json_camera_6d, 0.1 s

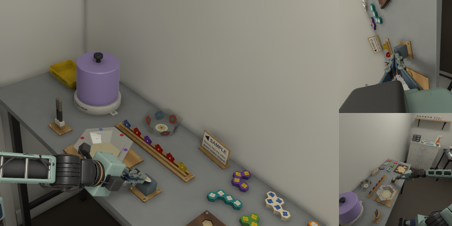R -85 176 1190, 52 17 84, -50 85 14, 0. Base. Camera 1724, 11 -80 -59
{"arm": {"position": [-0.085, 0.176, 1.190], "rotation": [0.690, 0.491, -0.531, -0.502, 0.854, 0.137], "gripper": 0.000}, "base": [0.000, 0.000, 0.000]}

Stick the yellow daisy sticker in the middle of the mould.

{"arm": {"position": [-0.083, 0.165, 1.186], "rotation": [0.690, 0.491, -0.531, -0.502, 0.854, 0.137], "gripper": 0.000}, "base": [0.000, 0.000, 0.000]}
